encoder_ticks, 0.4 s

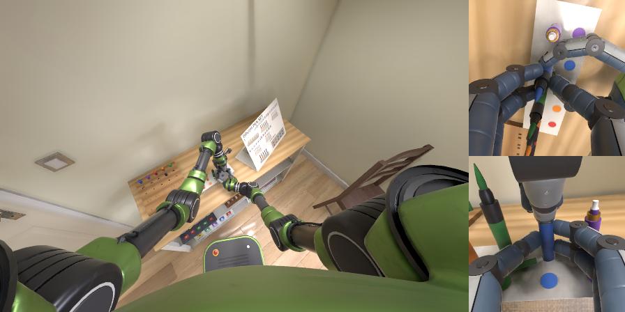R joints -11 4 50 107 -60 -35, 565 7 65, 88 46 -10, 46 -89 0, 8, tips 0 -12 145, 12 13 146, -12 12 145. L joints -20 28 62 27 -109 58, 566 7 108, 10 8 -99, -84 -53 -13, 4, tips 0 10 144, 12 -13 147, -12 -9 145. Torso joints 747. Base. Camera 104 -11 939, 53 -8 -84, -15 -99 0
1920,2098,2620,3264,1364,1651,8,0,-12,145,12,13,146,-12,12,145,1816,2371,2749,2351,805,2702,4,0,10,144,12,-13,147,-12,-9,145,747,0,0,2048

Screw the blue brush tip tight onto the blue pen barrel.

1920,2098,2621,3262,1363,1652,0,0,11,132,12,-6,137,-12,-5,136,1824,2354,2780,2394,874,2859,16,0,17,145,12,-18,146,-12,-18,146,747,0,0,2048
